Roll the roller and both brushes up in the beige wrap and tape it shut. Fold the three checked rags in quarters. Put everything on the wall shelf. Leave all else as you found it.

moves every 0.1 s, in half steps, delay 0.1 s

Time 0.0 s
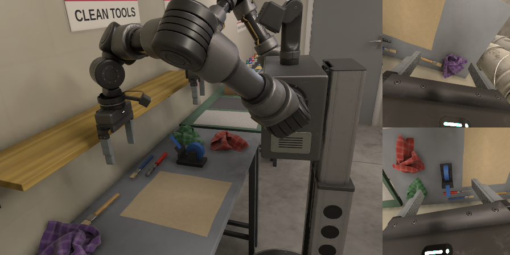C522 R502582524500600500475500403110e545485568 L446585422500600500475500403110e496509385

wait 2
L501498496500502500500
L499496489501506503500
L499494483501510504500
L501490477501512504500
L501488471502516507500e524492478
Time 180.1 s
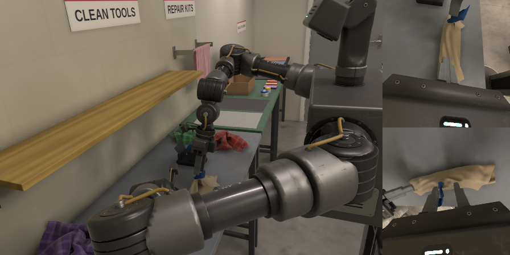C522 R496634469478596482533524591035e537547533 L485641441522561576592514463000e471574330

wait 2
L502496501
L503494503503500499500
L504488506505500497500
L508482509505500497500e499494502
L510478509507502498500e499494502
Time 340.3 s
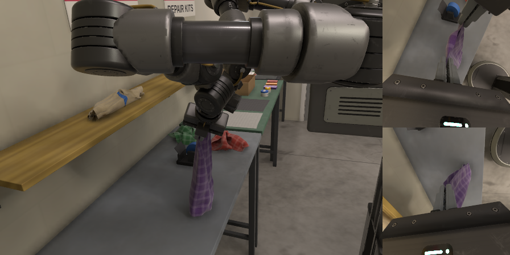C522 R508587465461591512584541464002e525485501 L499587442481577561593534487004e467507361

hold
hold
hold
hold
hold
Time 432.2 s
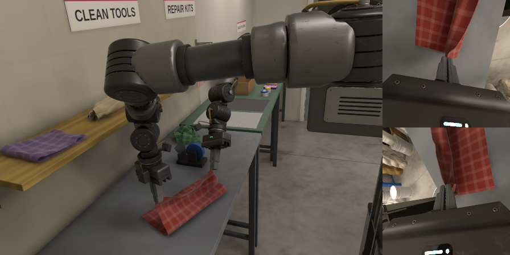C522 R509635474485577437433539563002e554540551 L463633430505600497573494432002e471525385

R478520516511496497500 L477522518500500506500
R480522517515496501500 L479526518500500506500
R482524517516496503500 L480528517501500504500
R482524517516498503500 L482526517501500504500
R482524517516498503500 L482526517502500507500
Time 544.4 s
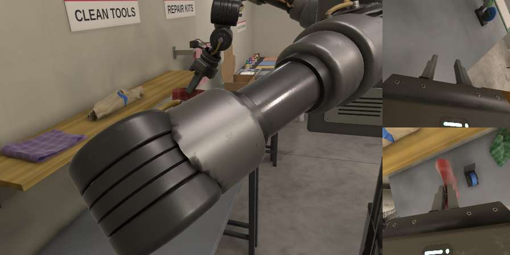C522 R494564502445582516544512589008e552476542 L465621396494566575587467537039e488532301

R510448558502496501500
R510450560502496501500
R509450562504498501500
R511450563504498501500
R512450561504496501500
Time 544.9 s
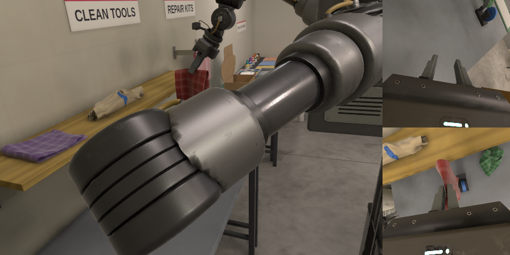C522 R496550518444581515540511591008e571474554 L466621396494566575587467537039e488532301

R510452560e567494526
R509452562502498501500
R507452563504498501500
R502456566504498501500
R493460567504498501500
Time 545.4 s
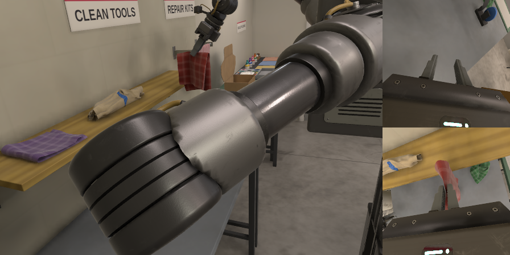C522 R499537534442580516538509592008e587474561 L466621396494566575587467537039e488532301

R478470568504498501500
R465478569506498500500
R456488564
R451494560504500499500
R449496559506500502500
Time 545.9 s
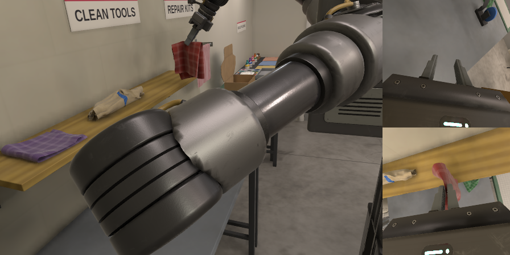C522 R490530553442580517536506593008e586476561 L466621396494566574587467537039e488532301

R445496558506500502500
R444500555504500499500
R441506552504500499500
R438514547506502500500
R436518540
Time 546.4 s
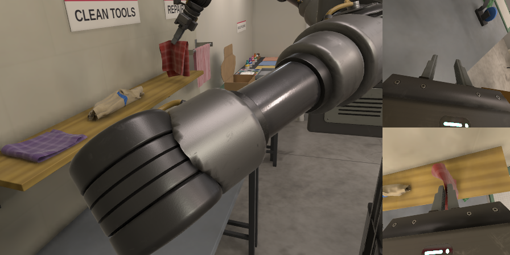C522 R475531568443580520536502593008e574478558 L466621396494566574587467537039e488532301

R449516528504504501500
R467510519
R485504508502502501500
hold
hold
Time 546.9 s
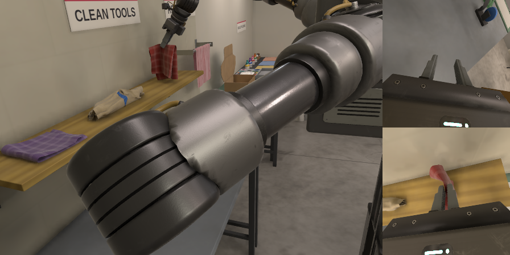C522 R465534574443579523538500593008e566480554 L465621396494566574587467537039e488532301

hold
hold
hold
R498500499
R498500499
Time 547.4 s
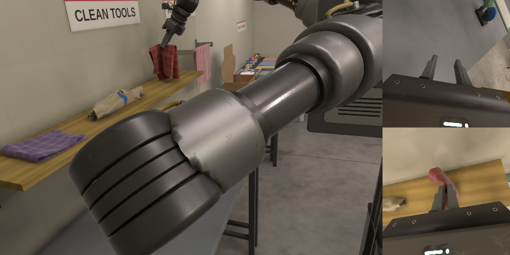C522 R465534573443579523538500593008e566480554 L465621396494566574587467537039e488532301

hold
hold
hold
hold
hold
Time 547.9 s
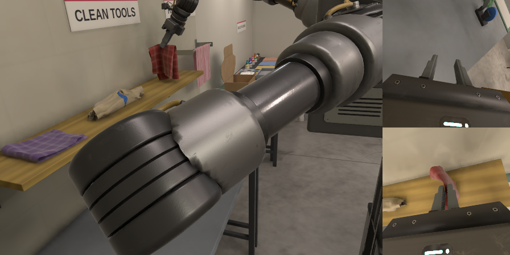C522 R465534573443579523538500593008e566480554 L466621396494566574587467537039e488532301

hold
hold
hold
hold
hold
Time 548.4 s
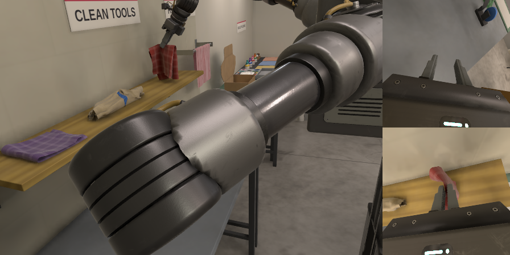C522 R465534573443579523538500593008e566480554 L466621396494566574587467537039e488532301

hold
R501506503
R504514508500498500500
R506524515497498501500
R508528521497498501500
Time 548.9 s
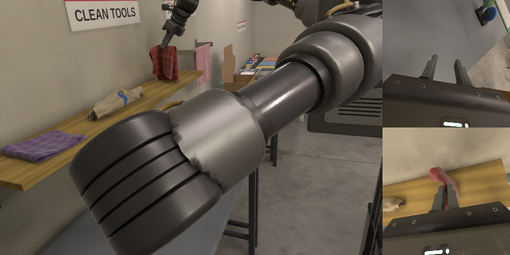C522 R466536574443579523537500593008e567482555 L466621396494566575587467537039e488532301

R510524528497498501500
R514518536497498501500
R515510537497498503500
R517506539
R517506539499498502500
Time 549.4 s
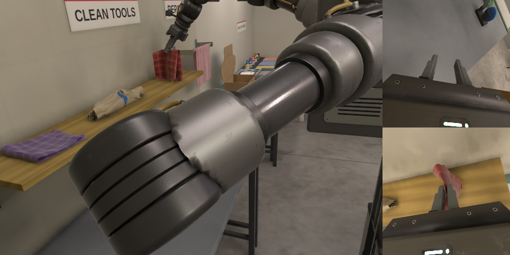C522 R469541583441579519535503593008e571487559 L465621396494566574587467537039e488532301

R515508538498498499500e509502505
R515514537498498499500
R514514536
R515518537499500502500
R516518535
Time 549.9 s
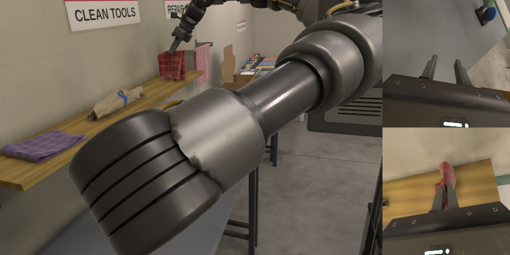C522 R472544593441579518534504594008e573489561 L465621396494566574587467537039e488532301

R515520537499498502500
R514520534
R513524532
R512524529
R513528530
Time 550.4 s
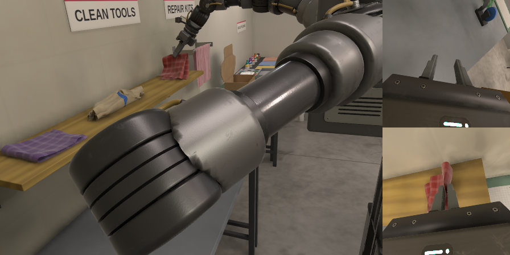C522 R476550602440578517533505594008e574493563 L466621396494566574587467537039e488532301

R513528530499500502500
R512528529
R512532527501500503500
R511532525
R510534522
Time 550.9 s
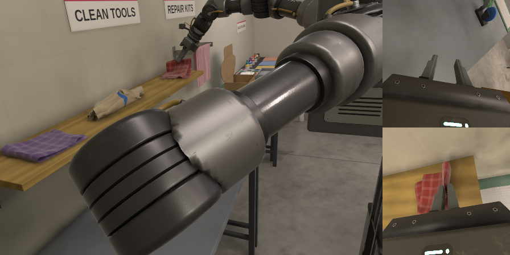C522 R479559610439578516533506594008e575499565 L466621396494566574587467537039e488532301

R510536522
R508536520
R506526515
R503516509
R503508505
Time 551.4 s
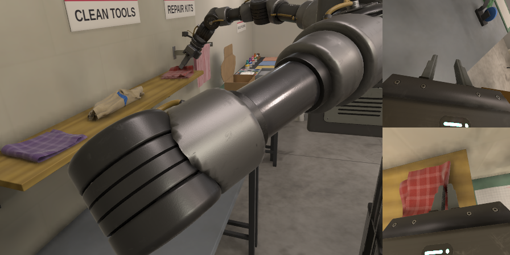C522 R481567615439577517533505594008e574504565 L466621396494566574587467537039e488532301

R502504501
hold
hold
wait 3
R502498501
hold
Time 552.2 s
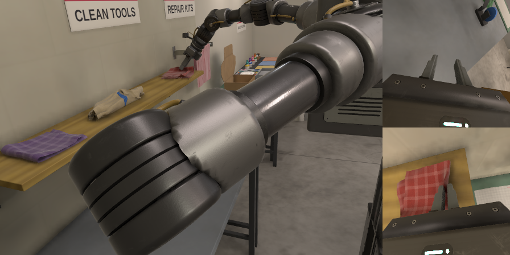C522 R482568616439577517533505594008e574505565 L466621396494566574587467537039e488532301

hold
hold
R503498505500500500536
R505496510
R505496510
R503496509
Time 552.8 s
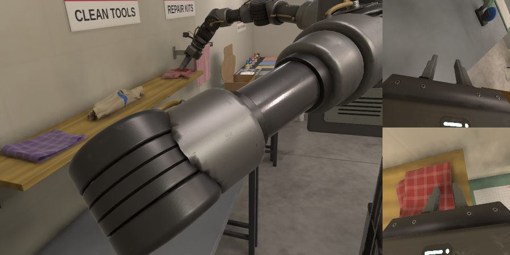C522 R482567617439577517533505594043e574505565 L466621396494566574587467537039e488532301

R504498508
R503496505
R502488501501502498500
R503478497
R504464493501502496500
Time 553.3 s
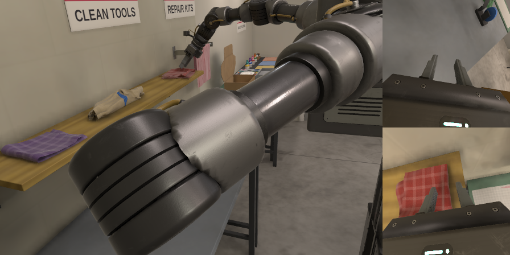C522 R483564618440578517534505594044e574503565 L465621396494566574587467537039e488532301

R506452489503504497500
R505450478503504497500
R507452473501504496500
R508454469501502496500
R509456465501502496500
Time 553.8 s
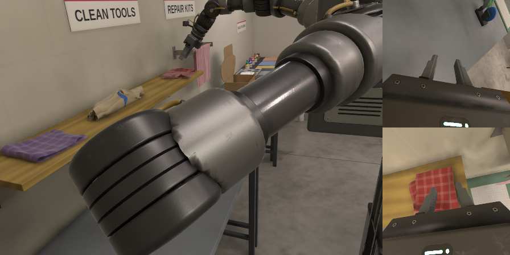C522 R485552613443579521536502593044e578494565 L466621396494566575587467537039e488532301

R509458465499502496500
R509460467499500496500
R507468473501500496500
R504478482
R502490492
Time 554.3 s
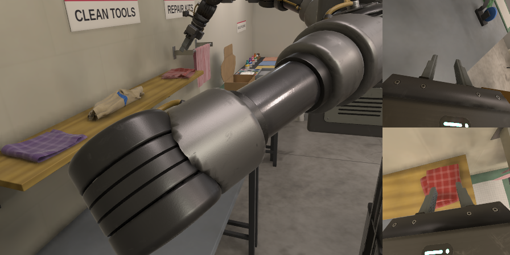C522 R487542605445581522537500593044e582488564 L466621396494566575587467537039e488532301

hold
hold
R492506498
R481510494502502501497e485498493
R467518491503502503500
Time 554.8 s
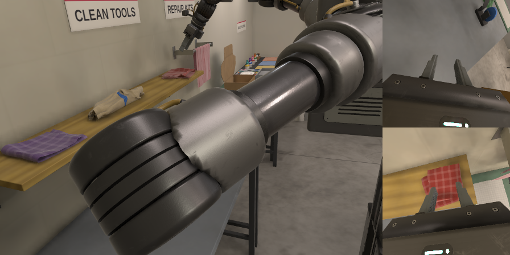C522 R485543604445581523538500593044e580487564 L466621396494566574587467537039e488532301

R456524488505502504500
R451528488505502504500
R451528490504502506496
R453530491504502506500
R453528489505502504500
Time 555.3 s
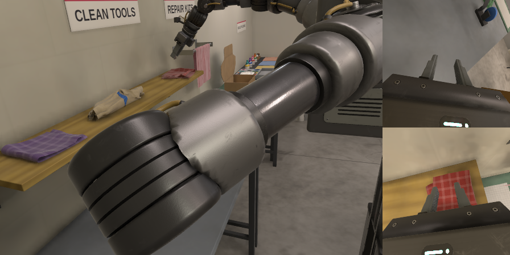C522 R472551601443578527540497592037e571492561 L465621396494566574587467537039e488532301

R455528490505502504500
R454532491505502504500
R458538495503502503500
R461540498503502503497
R468546502504502501500
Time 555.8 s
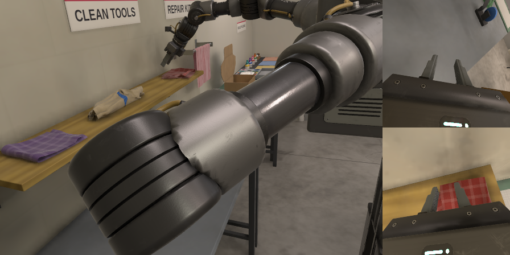C522 R460560599441575530541495591037e559499556 L465621396494566574587467537039e488532301

R476544503
R485536501
R496524501
R501512498
hold
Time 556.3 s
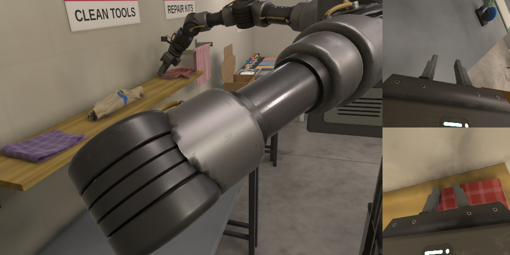C522 R457569599441575532542494591034e554505554 L465621396494566574587467537039e488532301

R500500500
hold
hold
hold
R499502502
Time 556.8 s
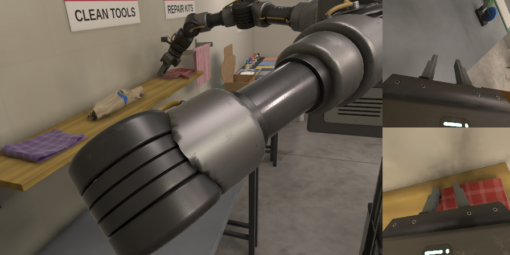C522 R457569599441575532542494591034e554505554 L465621396494566574587467537039e488532301

R497504503
R497506501
R498508499
R500508500
R500506500500500500497
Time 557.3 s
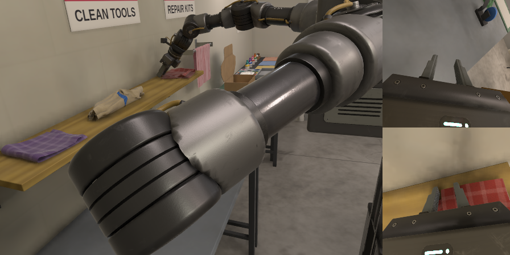C522 R456570600441575532542494591034e553507553 L465621396494566574587467537039e488532301

R502506501
R501508503502500501497
R503508503
R503508505501500498496
hold
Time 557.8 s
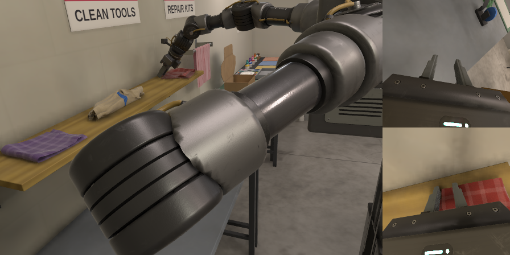C522 R456571600441574532542494591025e554507554 L466621396494566575587467537039e488532301

R504508508501502498497
hold
R503510509501500498497
R503508509
R504508508501502498497
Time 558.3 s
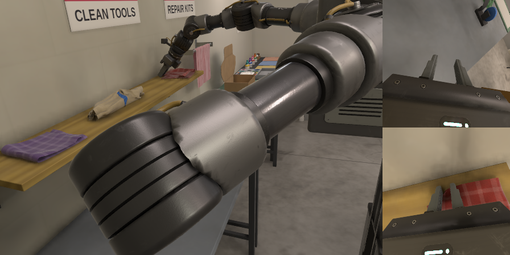C522 R456571600441574533542493591019e554507553 L466621396494566575587467537039e488532301

R504508508503502499500
R502510507501500498497
R504510508501500498500
R502508507501500498493
R503508509501500498493
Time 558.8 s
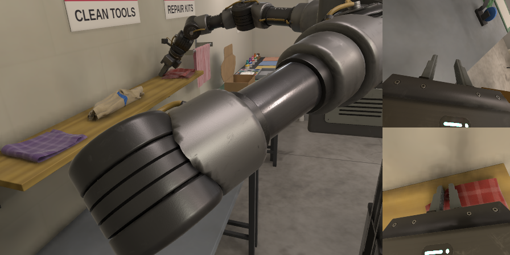C522 R457571602441573535542491590003e554507554 L466621396494566575587467537039e488532301

R504510508499500497495
R503508509
R503508509
R504510508
hold
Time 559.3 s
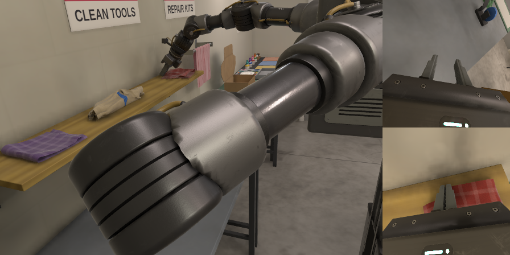C522 R457571603442574534542491590002e554507554 L466621396494566575587467537039e488532301

R503508505
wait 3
R501500503
R501498503498502499500
R503490499498504499500
R502480494
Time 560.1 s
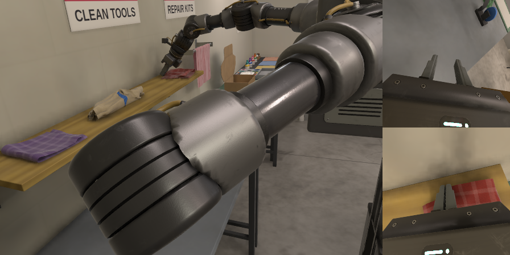C522 R458570603442574534543492590002e554506553 L466621396494566574587467537039e488532301

R504472489500498500500
R504474487499494502500
R503480490499494502500
R502490494498494499500
R501496498
